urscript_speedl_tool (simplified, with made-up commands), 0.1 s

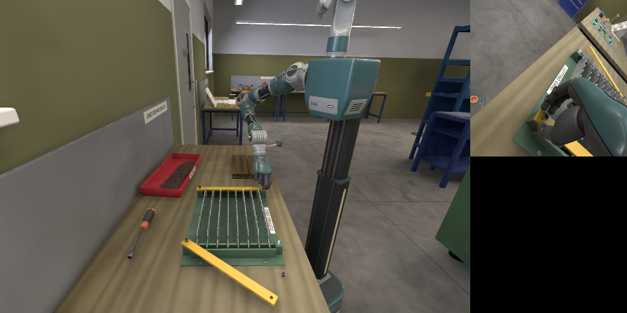R 143 493 865, -2 100 2, 19 2 -98, 21, tips 15 29 125, 24 64 125, 6 65 125, -10 40 66, -22 40 59. Base. Camera 553, 1 38 93, 100 -2 0

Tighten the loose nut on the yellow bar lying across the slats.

speedl(in_tool([0.001, -0.008, -0.003, -0.02, -0.03, -1.38]), a=5)
rq_move(199)
set_thumb([0.000, 0.000, 0.000])
set_index([0.000, 0.000, 0.000])
set_middle([0.000, 0.000, 0.000])
set_ring([0.000, 0.000, 0.000])
set_little([0.000, 0.000, 0.000])
set_base([0.000, 0.000, 0.00])
